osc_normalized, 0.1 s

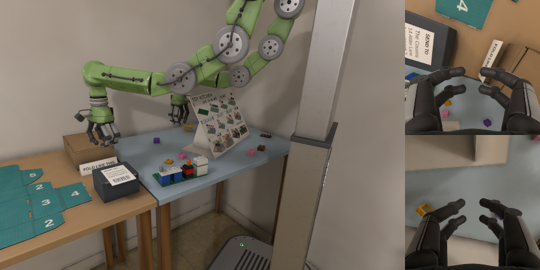R 547 -96 107, -1 1 -100, 4 100 1, 25, tips 18 -20 147, 18 21 146, -18 21 147, -18 -21 147. L 542 366 123, -1 0 -100, 100 -4 -1, 23, tips 19 19 130, 18 -20 130, -18 -19 131, -18 19 131. Base. Camera -192 875 467, 49 -80 -34, -85 -53 3

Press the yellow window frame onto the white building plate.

[0.035, -0.127, -0.017, -0.001, -0.006, 0.102, 0.60, 0.000, 0.000, 0.000, 0.000, 0.000, 0.000, 0.000, 0.000, 0.000, 0.000, 0.000, 0.000, 0.000, 0.000, 0.000, 0.000, 0.000, 0.000, 0.64, 0.000, 0.000, 0.000, 0.000, 0.000, 0.000, 0.000, 0.000, 0.000, 0.000, 0.000, 0.000, 0.000, 0.000, 0.000]
